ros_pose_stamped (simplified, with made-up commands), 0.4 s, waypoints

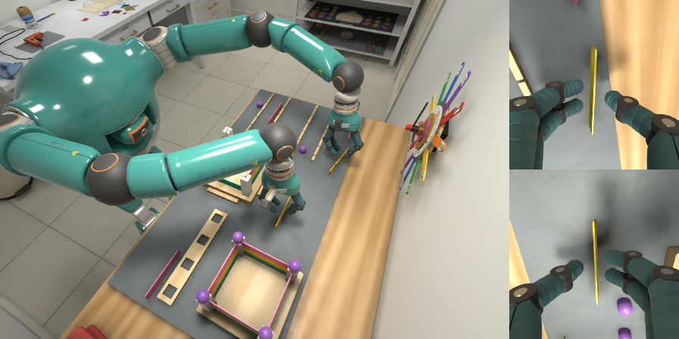R 648 20 62, 10 1 -99, -99 -9 -10, 22, tips 0 -20 146, 12 19 146, -12 19 146. L 712 286 58, 19 -4 -98, 97 -15 19, 22, tips 0 20 145, 12 -19 146, -12 -19 147. Camera 774 -295 651, -34 51 -79, 85 52 -3
right_pose: {position: {x: 0.6484, y: 0.0203, z: 0.0621}, orientation: {x: -0.738, y: 0.673, z: -0.033, w: 0.039}}
right_gripper: {position: 0.0218}
right_thumb: {thumb_x: 0.0000, thumb_y: -0.0201, thumb_z: 0.1457}
right_index: {index_x: 0.0115, index_y: 0.0187, index_z: 0.1464}
right_middle: {middle_x: -0.0115, middle_y: 0.0189, middle_z: 0.1463}
left_pose: {position: {x: 0.7123, y: 0.2865, z: 0.0582}, orientation: {x: 0.754, y: 0.649, z: 0.061, w: 0.077}}
left_gripper: {position: 0.0220}
left_thumb: {thumb_x: 0.0000, thumb_y: 0.0200, thumb_z: 0.1452}
left_index: {index_x: 0.0115, index_y: -0.0192, index_z: 0.1463}
left_middle: {middle_x: -0.0115, middle_y: -0.0190, middle_z: 0.1466}

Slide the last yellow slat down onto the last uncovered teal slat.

right_pose: {position: {x: 0.6488, y: 0.0193, z: 0.0403}, orientation: {x: -0.735, y: 0.677, z: -0.033, w: 0.039}}
right_gripper: {position: 0.0085}
right_thumb: {thumb_x: 0.0000, thumb_y: -0.0119, thumb_z: 0.1457}
right_index: {index_x: 0.0115, index_y: 0.0108, index_z: 0.1465}
right_middle: {middle_x: -0.0115, middle_y: 0.0126, middle_z: 0.1463}
left_pose: {position: {x: 0.7124, y: 0.2862, z: 0.0585}, orientation: {x: 0.754, y: 0.649, z: 0.061, w: 0.077}}
left_gripper: {position: 0.0222}
left_thumb: {thumb_x: 0.0000, thumb_y: 0.0201, thumb_z: 0.1451}
left_index: {index_x: 0.0115, index_y: -0.0193, index_z: 0.1463}
left_middle: {middle_x: -0.0115, middle_y: -0.0194, middle_z: 0.1466}
